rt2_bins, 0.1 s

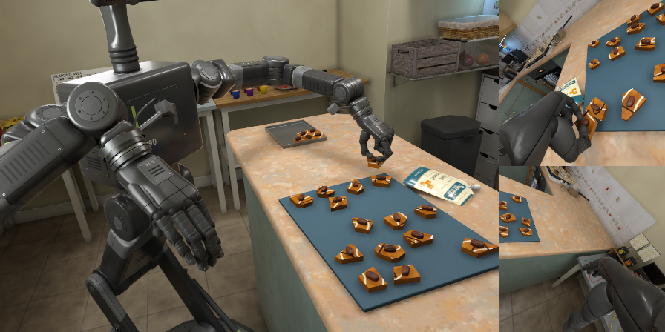R 401 -267 1133, 0 0 -100, 100 0 0, 96, tips 15 -12 123, 21 106 124, 4 106 125, -13 107 122, -28 104 102. L 454 443 970, 1 0 -100, -98 22 -1, 3, tips 18 -33 106, 19 -57 108, 7 -45 63, -10 -42 56, -22 -41 51. Base. Camera 773 -568 1458, -56 72 -42, 81 57 -10

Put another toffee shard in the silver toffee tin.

0 128 128 128 128 128 128 0 128 128 128 128 128 128 128 128 128 128 128 128 128 128 128 112 144 128 128 128 118 255 128 128 128 128 128 128 128 128 128 128 128 128 128 128 128 128 128 128
